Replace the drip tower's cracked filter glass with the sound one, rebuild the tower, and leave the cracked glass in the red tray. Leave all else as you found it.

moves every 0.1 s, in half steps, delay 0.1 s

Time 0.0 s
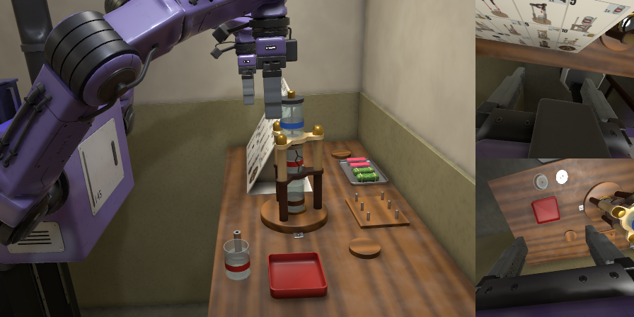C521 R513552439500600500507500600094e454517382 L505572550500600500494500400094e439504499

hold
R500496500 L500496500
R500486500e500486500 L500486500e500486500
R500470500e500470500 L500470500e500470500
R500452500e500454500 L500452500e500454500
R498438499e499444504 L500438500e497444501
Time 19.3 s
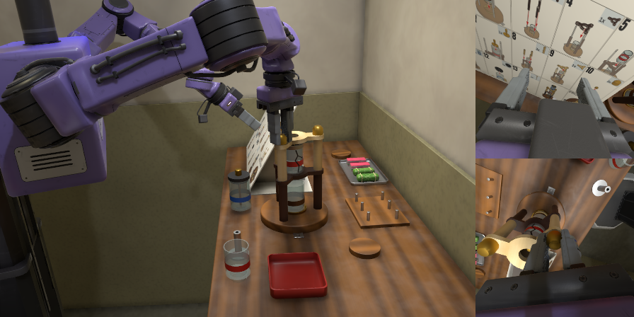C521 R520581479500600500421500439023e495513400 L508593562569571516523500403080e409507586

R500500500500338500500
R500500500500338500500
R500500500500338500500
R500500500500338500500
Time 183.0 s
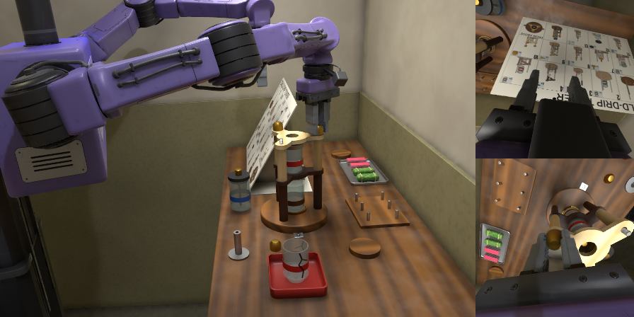C521 R544581491500600500410500456023e495523423 L515563560500600500503500600050e432503571

R500500497500664500500
R500500497500664500500
R500500497500656500500
R500500497500616500500
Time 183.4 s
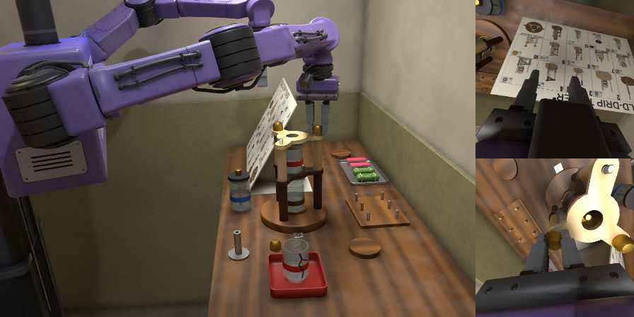C521 R544581491500600500409500541023e495524423 L515563560500600500503500600050e432503571

hold
hold
hold
R500500497500504500500
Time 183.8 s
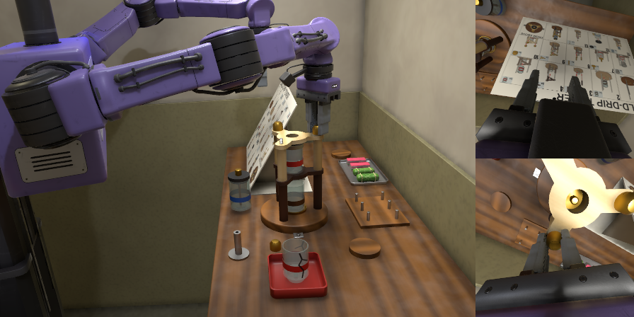C521 R544581491500600500439500579023e495525423 L515563560500600500503500600050e432503571

hold
hold
R500500497500452500513
R500500497500404500500
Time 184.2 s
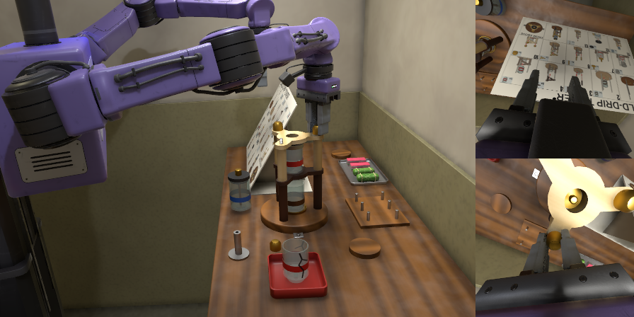C521 R544581491500600500440500580023e495525423 L515563560500600500503500600050e432503571

R500500497501362498500
R500500500500346500500
R500500500500340500500
R500498500500338500500
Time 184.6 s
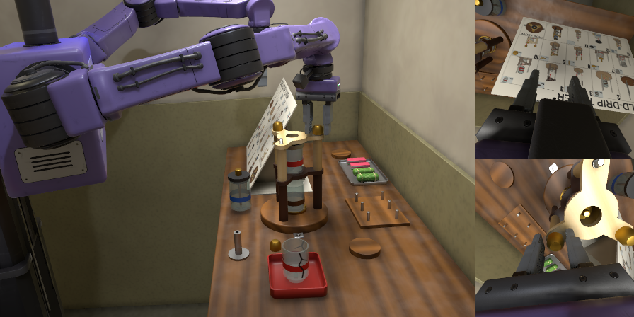C521 R544581491500600500406500534036e495524423 L515563560500600500503500600050e432503571

R500498500500338500500
R500500500501338498500
R500500500500338500500
R500500500500338500500
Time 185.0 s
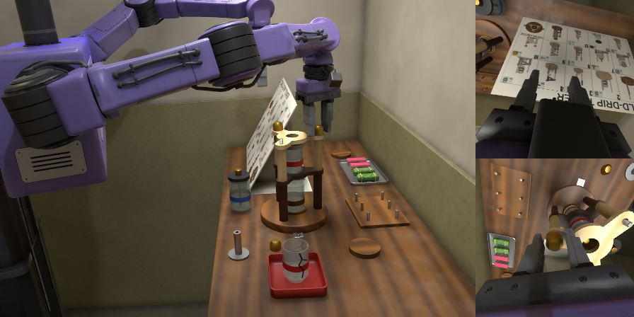C521 R544581491500600500413500450036e495523423 L515563560500600500503500600050e432503571

R500500500500338500500
R500498500500338500500
R500498500501338498500
R500500500501338498500
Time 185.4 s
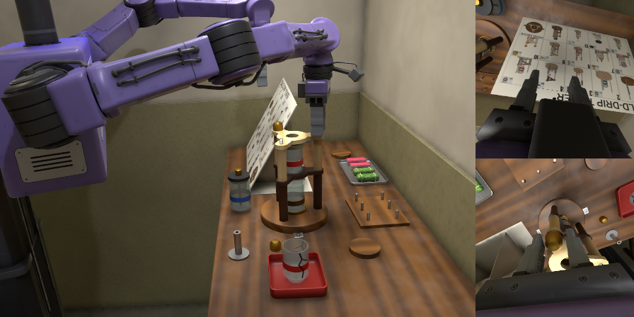C521 R544581491500600500481500402036e494522423 L515563560500600500503500600050e432503571

R498500499500338500500
R498500499500338500500
R500500500500338500500
R500500500500338500500
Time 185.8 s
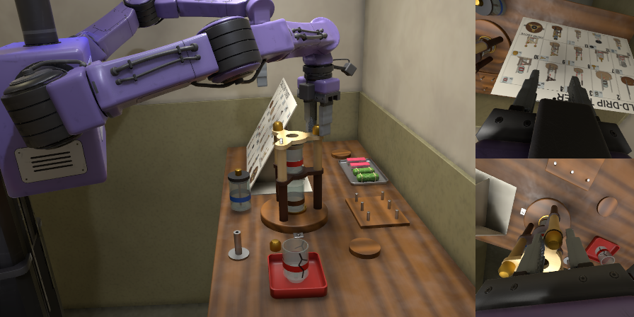C521 R544581491500600500563500422036e494521423 L515563560500600500503500600050e432503571

R500500500500338500500
R500500500500338500500
R500498500500338500500
R500498500500336500500
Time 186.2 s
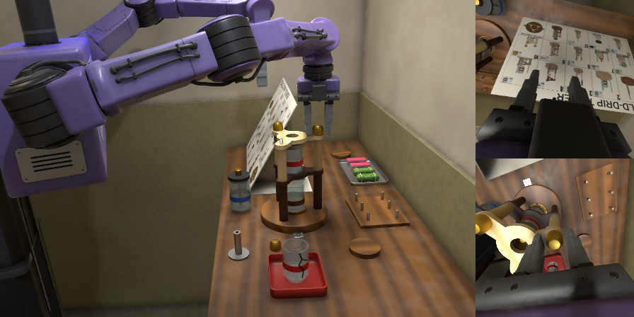C521 R544581491500600500600500508036e494521424 L515563560500600500503500600050e432503571

R500498500500336500500
R500500500500338500500
R500500500500338500500
R498500499500346500500
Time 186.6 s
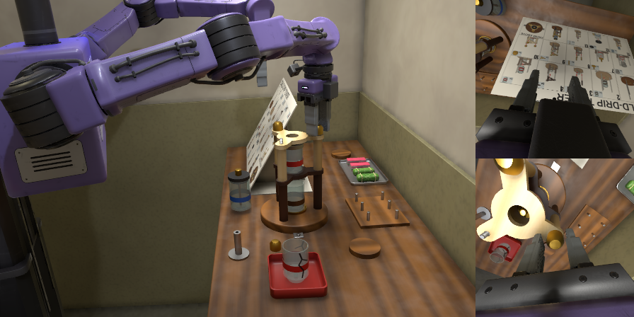C521 R544581491500600500566500575036e494520424 L515563560500600500503500600050e432503571

R498500499500386500500
R498500499500440500481
R500500500500518500500
R501500498500586500500
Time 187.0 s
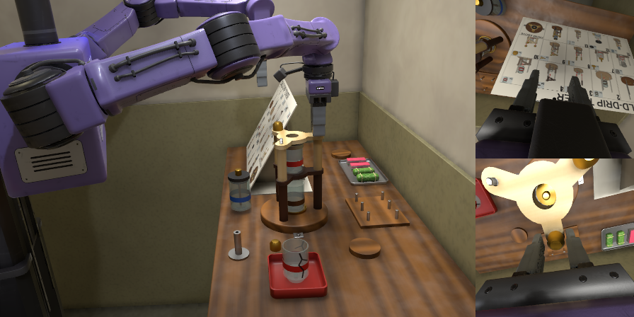C521 R543581492500600500504500600023e494520424 L515563560500600500503500600050e432503571

R502500497500632500500
R502500497499654502500
R502500497499660502492
R501500496500664500500
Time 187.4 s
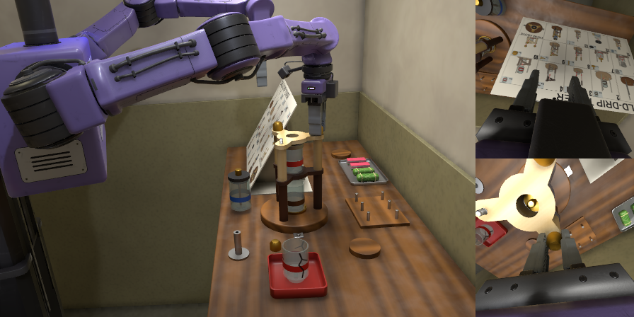C521 R543581492500600500554500584024e494520424 L515563560500600500503500600050e432503572

R501500496500664500500
R501500496502664501500
R501500496502664501500
R499500494502666501500
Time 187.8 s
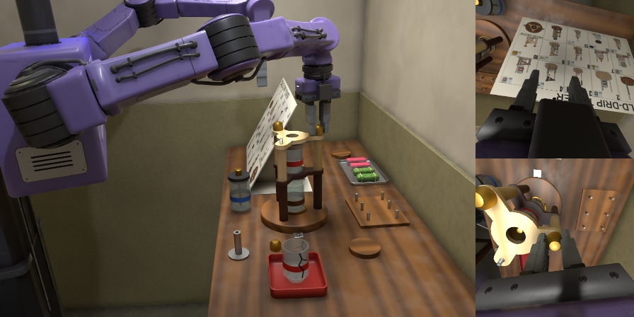C521 R544581492500600500599500513023e494521424 L515563560500600500503500600050e432503572

R499500494502666501500
R499500494502666501500
R499500494500664503500
R498500496500664503500
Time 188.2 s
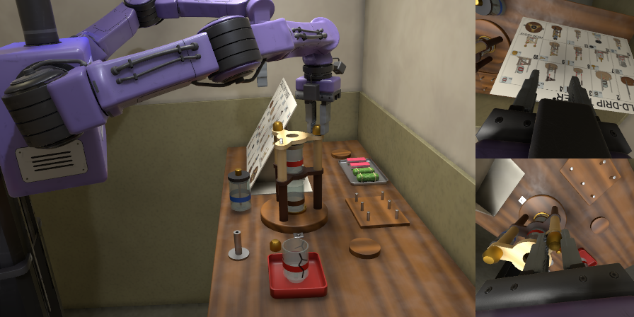C521 R544581492500600500574500433023e494521423 L515563560500600500503500600050e432503572

R498500496500664503500
R498500496500666503500
R498500496500666503500
R498500496502664501500
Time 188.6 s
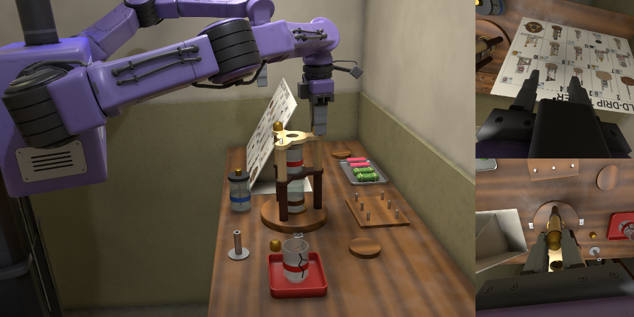C521 R544581491501600500497500400023e494522423 L515563560500600500503500600050e432503571

R498500496502664501500
R497500498502664501500
R498500499502664501500
R498500499502666501500
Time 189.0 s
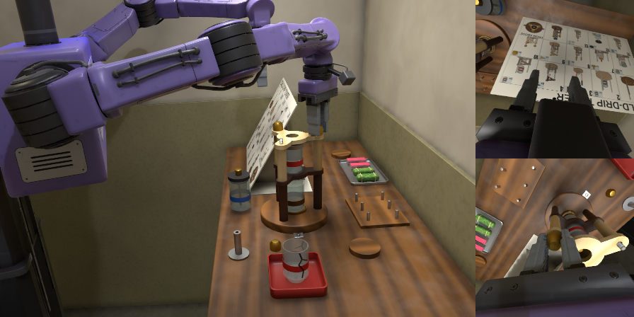C521 R544581491500600500422500438023e495523423 L515563560500600500503500600050e432503571

R498500499502666501500
R498500499502664501500
R500500497502662501500
R501500498502654501500
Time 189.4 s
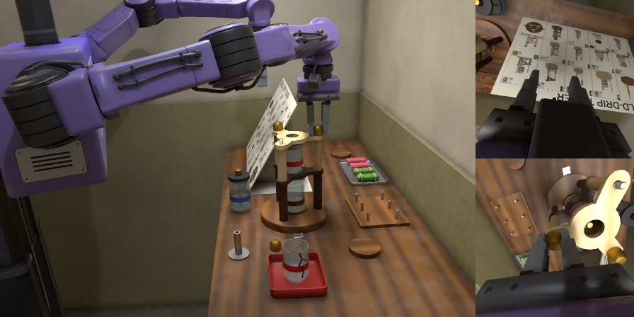C521 R544581491500600500402500521023e495524423 L515563560500600500503500600050e432503571

R501500498500614500500
R501500498500568500500
hold
hold
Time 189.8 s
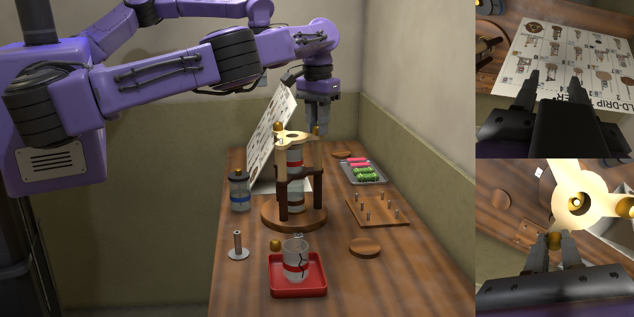C521 R543581491500600500436500577023e495525423 L515563560500600500503500600050e432503571

hold
hold
R501500498501452498513
R501500498501402498500
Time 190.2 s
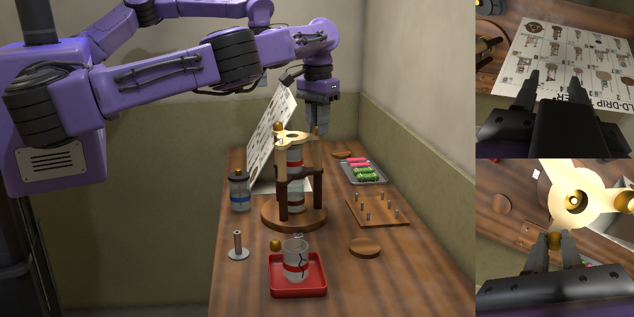C521 R543581491500600500440500580023e495525423 L515563560500600500503500600050e432503571

R501500498502360501500
R500500500500344500500
R499500502500338500500
R499500502501336498500
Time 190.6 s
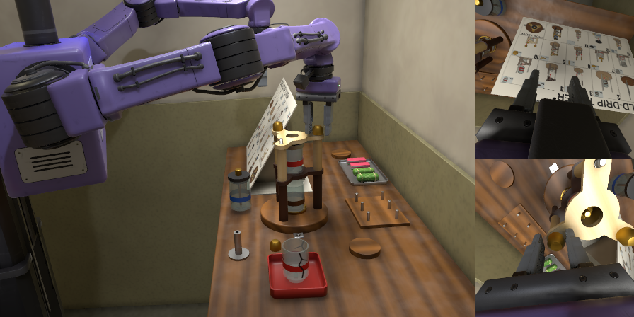C521 R544581491500600500406500533036e495524423 L515563560500600500503500600050e432503571

R498500499500334500500
R500500497500334500500
R500498500500334500500
R500498500500336500500
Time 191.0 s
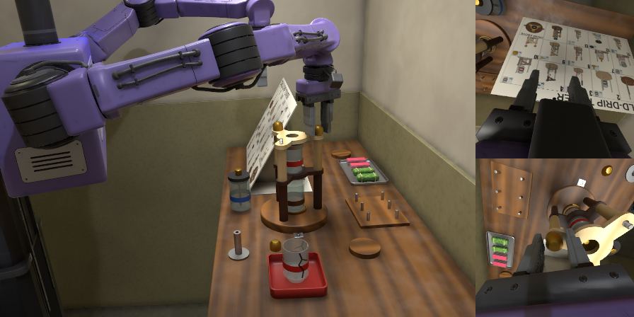C521 R544582491500600500414500448036e495523423 L515563560500600500503500600050e432503571

R500498500501336498500
R500500500501336498500
R500500500501334498500
R500500500500334500500
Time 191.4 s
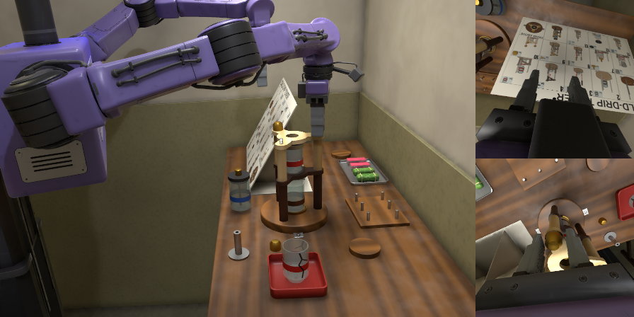C521 R544581491500600500485500401036e494522423 L515563560500600500503500600050e432503571

R500500500500334500500
R500500500500336500500
R500500500501336498500
R500500500501336498500
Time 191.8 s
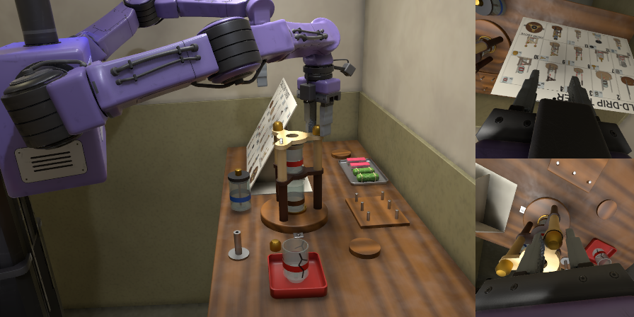C521 R544581491500600500567500426036e494522424 L515563560500600500503500600050e432503571

R498500499500334500500
R500500500500334500500
R500498500500334500500
R500498500500342500500
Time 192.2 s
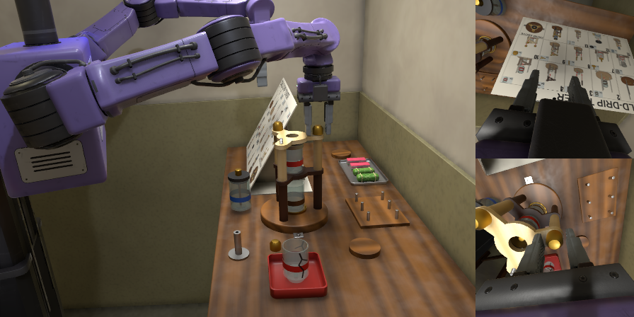C521 R544582491500600500600500505036e494521423 L515563560500600500503500600050e432503571

R500498500500384500500
R500500500500440500481
R500500500500516500500
R500500500500580500500
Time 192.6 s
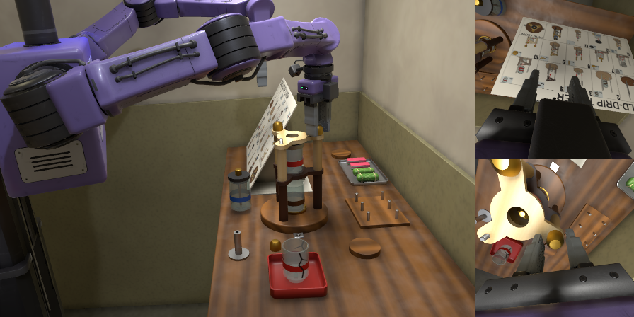C521 R544581491500600500574500567034e494520424 L515563560500600500503500600050e432503571

R498500499500624500500
R498500499500646500500
R498500499500652500492
R498500499500654500500
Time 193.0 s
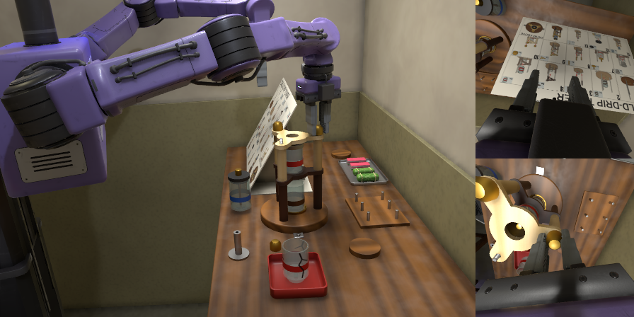C521 R544581491500600500597500522024e494521424 L515563560500600500503500600050e432503571

R500500500500654500500
R500500500500654500500
R501500498500656500500
R501500498500656500500
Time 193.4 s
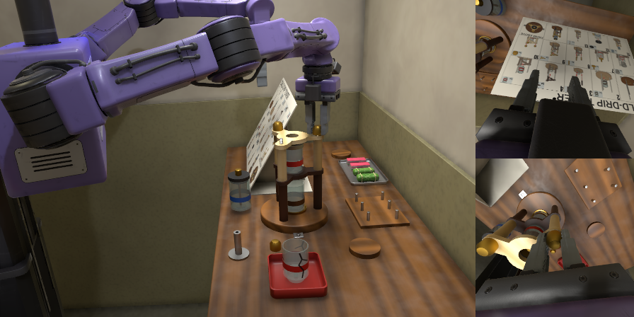C521 R544581491500600500583500444023e494521423 L515563560500600500503500600050e432503571

R501500498500656500500
R501500498500656500500
R502500497500654500500
R502500497500654500500
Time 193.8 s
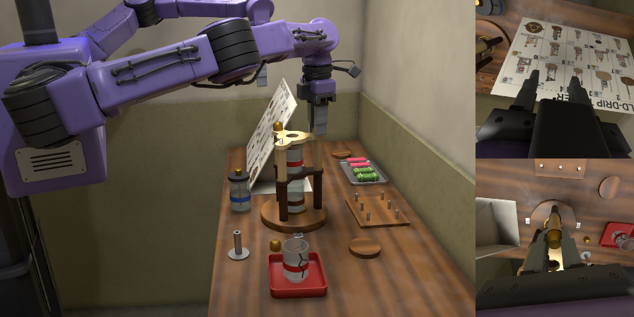C521 R543581491500600500514500401023e494522423 L515563560500600500503500600050e432503571

R502500497502654501500
R502500497502656501500
R501500496502656501500
R501500496502652501500
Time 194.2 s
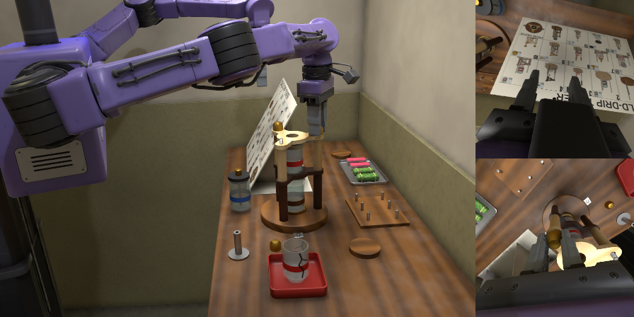C521 R543581492500600500437500422023e495523423 L515563560500600500503500600050e432503572

R501500496500634500500
R501500496500610500500
R501500496500586500500
R499500494500568500500
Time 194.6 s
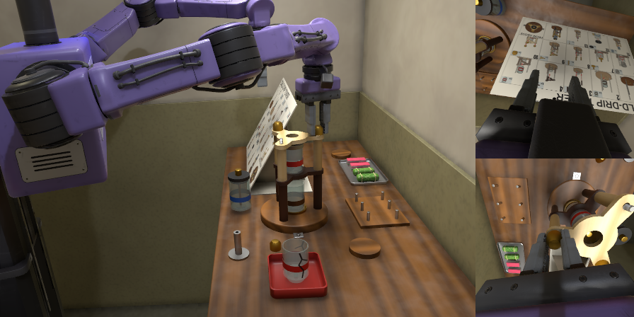C521 R544581492500600500401500485023e495524423 L515563560500600500503500600050e432503572

R499500494500556500500
R499500494500546500500
R499500494500532500500
hold
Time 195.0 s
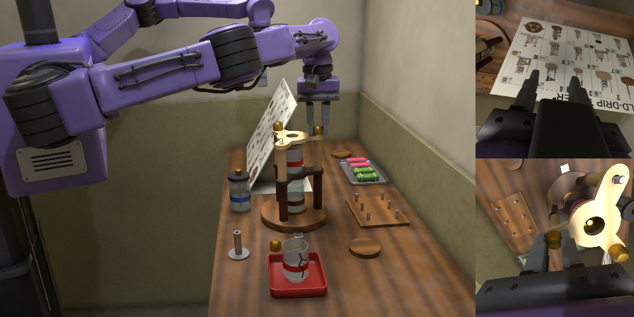C521 R544581492500600500401500517023e495524423 L515563560500600500503500600050e432503571

hold
hold
hold
hold
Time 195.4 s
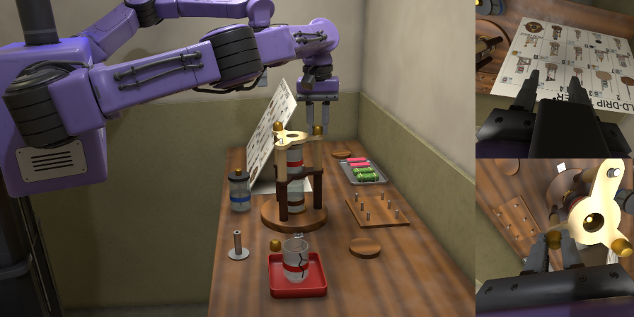C521 R544581492500600500403500524023e495524423 L515563560500600500503500600050e432503571

R500498497500500500500
hold
hold
hold
R498500499
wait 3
R498500499500500500519
hold
hold
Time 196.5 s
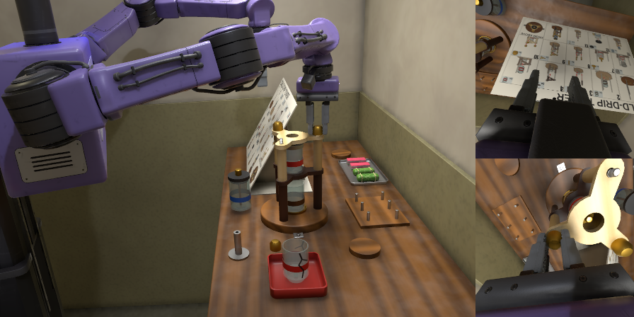C521 R544581492500600500403500524023e495524423 L515563560500600500503500600050e432503571

hold
R501496498
R501482498500502500500
R501462496
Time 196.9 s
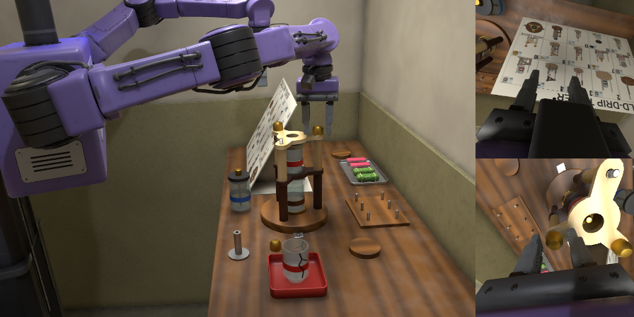C521 R544581492500600500403500524042e495524423 L515563560500600500503500600050e432503571

R498432496
R493408492500496500500
R478402476500476500500
R460412454500448500500
